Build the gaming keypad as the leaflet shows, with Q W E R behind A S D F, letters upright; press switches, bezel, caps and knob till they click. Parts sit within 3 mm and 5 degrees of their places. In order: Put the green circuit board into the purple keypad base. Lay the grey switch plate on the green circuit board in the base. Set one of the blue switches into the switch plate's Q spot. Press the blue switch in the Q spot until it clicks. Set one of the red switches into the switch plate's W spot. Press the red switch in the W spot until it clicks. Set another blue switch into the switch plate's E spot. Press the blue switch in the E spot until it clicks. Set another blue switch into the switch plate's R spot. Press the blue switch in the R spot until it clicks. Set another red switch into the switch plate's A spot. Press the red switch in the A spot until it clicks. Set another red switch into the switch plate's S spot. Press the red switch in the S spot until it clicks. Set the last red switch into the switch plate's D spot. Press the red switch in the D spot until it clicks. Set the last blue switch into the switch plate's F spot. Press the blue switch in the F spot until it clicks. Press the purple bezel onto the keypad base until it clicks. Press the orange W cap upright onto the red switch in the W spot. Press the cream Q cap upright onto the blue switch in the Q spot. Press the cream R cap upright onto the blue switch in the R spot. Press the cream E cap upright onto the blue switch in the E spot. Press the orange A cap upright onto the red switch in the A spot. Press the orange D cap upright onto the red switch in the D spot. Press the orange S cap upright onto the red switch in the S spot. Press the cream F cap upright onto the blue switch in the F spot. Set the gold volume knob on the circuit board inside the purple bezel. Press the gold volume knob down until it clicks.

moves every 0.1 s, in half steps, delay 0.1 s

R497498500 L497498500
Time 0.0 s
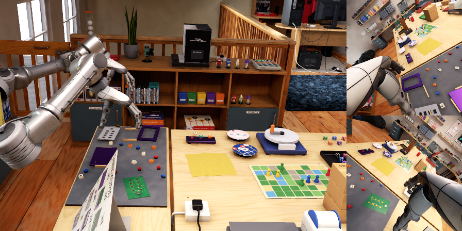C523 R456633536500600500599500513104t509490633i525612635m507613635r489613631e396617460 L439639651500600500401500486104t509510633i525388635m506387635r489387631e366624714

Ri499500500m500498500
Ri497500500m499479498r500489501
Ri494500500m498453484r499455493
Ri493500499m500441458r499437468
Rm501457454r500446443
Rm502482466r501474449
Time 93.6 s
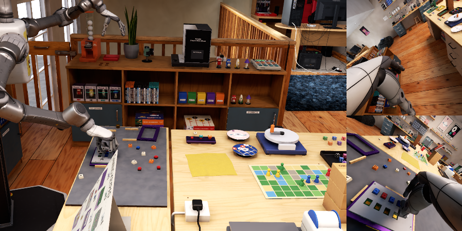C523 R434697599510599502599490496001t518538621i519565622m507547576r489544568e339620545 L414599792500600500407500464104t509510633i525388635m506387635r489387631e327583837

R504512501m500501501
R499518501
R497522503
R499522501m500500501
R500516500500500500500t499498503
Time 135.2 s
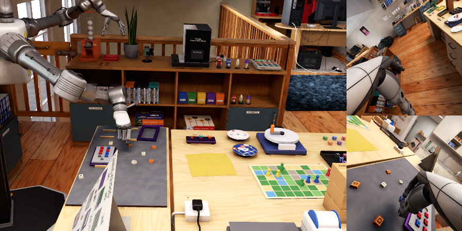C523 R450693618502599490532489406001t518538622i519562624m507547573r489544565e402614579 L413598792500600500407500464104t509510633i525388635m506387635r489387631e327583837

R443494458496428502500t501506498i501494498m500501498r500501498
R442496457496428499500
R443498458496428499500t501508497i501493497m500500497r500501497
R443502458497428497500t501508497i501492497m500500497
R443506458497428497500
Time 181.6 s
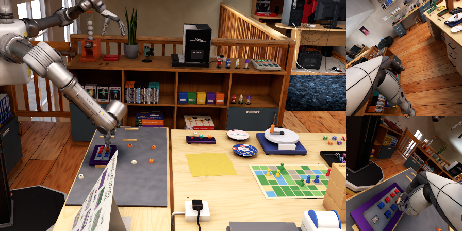C523 R432689607498600506472494596003t516536634i517562635m507548568r489546560e384584560 L413598792500600500407500464104t509510633i525388635m506387635r489387631e327583837

R498516463500542497500t501511497
R496520483500522497500t501511497
R498514496t501511497
Rt501511497
R497498500t501511496
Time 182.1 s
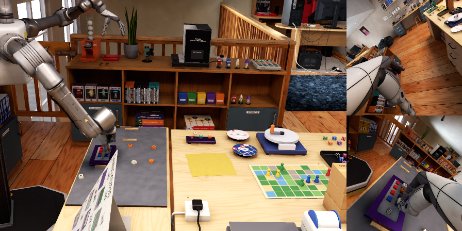C523 R432693600500600505498495600003t516536634i517562635m507549568r489547560e378583556 L414599792500600500407500464104t509510633i525388635m506387635r489387631e327583837

Rt501511496
Rt501511497
Rt501511497
R499500501t501511497
R497502503500502500500t501511497
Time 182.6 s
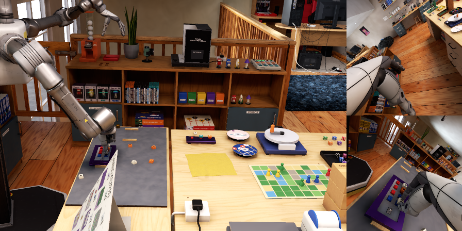C523 R432693600501600505498495600003t516536634i517562635m507549568r489547560e378583556 L413599792500600500407500464104t509510633i525388635m506387635r489387631e327583837

Rt501511497
R496500502t501511497
R496502502t501511497
R499504501t501511497
R499506501t501511497
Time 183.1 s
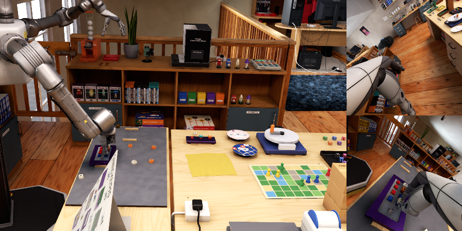C523 R431694600501600505499495600003t516536634i517562635m507549568r489547560e378583556 L413599792500600500407500464104t509510633i525388635m506387635r489387631e327583837

Rt501511497
R497502500t501511497
Rt501511497
Rt501511496
Rt501511496
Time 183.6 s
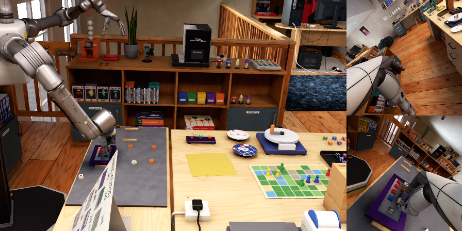C523 R432695600501600505499495600003t516536634i517562635m507549568r489547560e378584556 L413599792500600500407500464104t509510633i525388635m506387635r489387631e327583837

Rt500511497
R497502500t500511497
R497506500t500511497
R497512500t500511497
R497516500t500511497
R499518501t500511497
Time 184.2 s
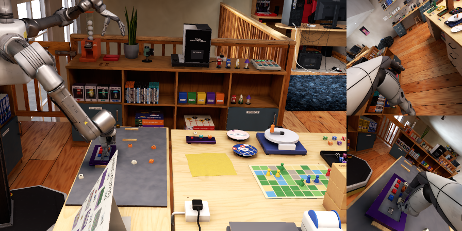C523 R432696600501600505499495600003t516536634i517562635m507549568r489547560e379584557 L413598792500600500407500464104t509510633i525388635m506387635r489387631e327583837

R499518501t500511497
R497518500
R497518500
R497512500
R497504500
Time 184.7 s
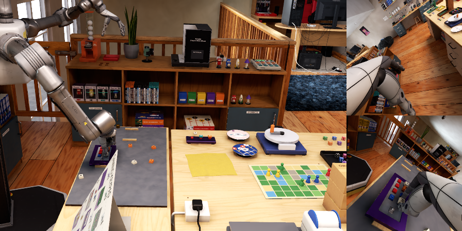C523 R432696600501600505499495600004t516535634i517562635m507549568r489547560e379585557 L413599792500600500407500464104t509510633i525388635m506387635r489387631e327583837

R497498500
R497492500
R497492500
Rt501511497i502488496
hold
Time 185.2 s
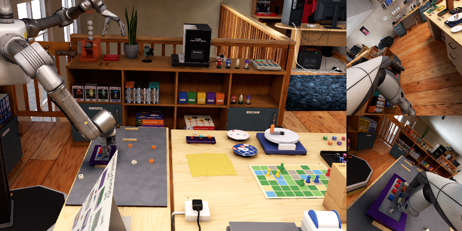C523 R431696600501600505499495600004t516535634i517562636m507549568r489547560e378584556 L414599792500600500407500464104t509510633i525388635m506387635r489387631e327583837

hold
R499496501
R499494501t500506498i501494498
Rt500501500i500501500
R499494501t500499500
R499492501i500501500
R497488500t500499500i500501500
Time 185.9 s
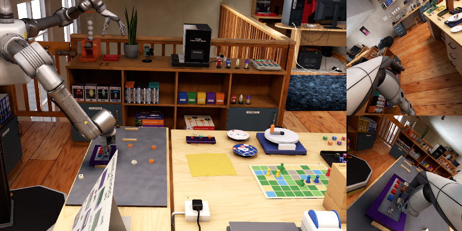C523 R432695600501600505499495600005t516534634i517563636m507548568r489547560e378584556 L414598792500600500407500464104t509510633i525388635m506387635r489387631e327583837

R497478500t500499500
R511474497500510500500t499495500i499507500m500500502r500498503
R534476493500526500500t499492500i499510500m500499508r500499505e503488503
R555482488501540501500i499510500m500499505r500499506
R569488484501552501500m500497505r500499506
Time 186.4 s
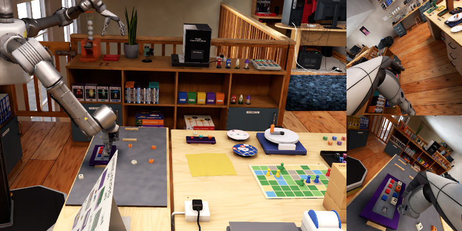C523 R435690599501600505508495600012t515530634i517569636m507548570r489545563e377581556 L413598792500600500407500464104t509510633i525388635m506387635r489387631e327583837

R577496481501558499500t500499500m500499504r500499505
R580500481500560497500m500499504r500498504
R577506481500560497500r500499503
R576512483500556497500m500500502
R559516486500546497500m500501502
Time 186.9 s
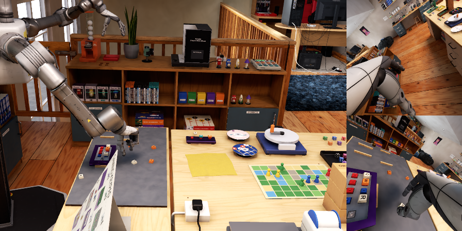C523 R456690595503600506555494583018t515526634i516575636m507546577r489544571e379583557 L414599792500600500407500464104t509510633i525388635m506387635r489387631e327583837

R536520490499530499500
R517516496499516499500m500501502
hold
R499500501
R497498500
